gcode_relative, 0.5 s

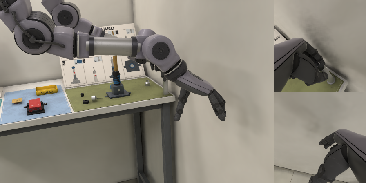R 601 -164 113, 0 0 -100, 100 0 0, 96, tips 15 -12 123, 26 105 124, 5 106 125, -16 106 122, -40 102 103. L 576 390 79, 20 4 -98, -25 -96 -9, 16, tips 15 -30 125, 22 -62 126, 5 -60 127, -11 -40 66, -27 -38 59. Base. Camera 412 -1050 477, 3 95 -30, 100 -5 -7

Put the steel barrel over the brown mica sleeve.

T2 G91 G1 X-8.9 Y1.4 Z21.5 A0.0 B0.0 C0.0 S0.0
T2 M100 (thumb) 0.7 -8.2 -2.0
T2 M100 (index) 0.6 2.3 -1.3
T2 M100 (middle) 0.0 -0.6 -1.2
T2 M100 (ring) 0.1 -0.3 -3.7
T2 M100 (little) 0.0 0.0 -3.4
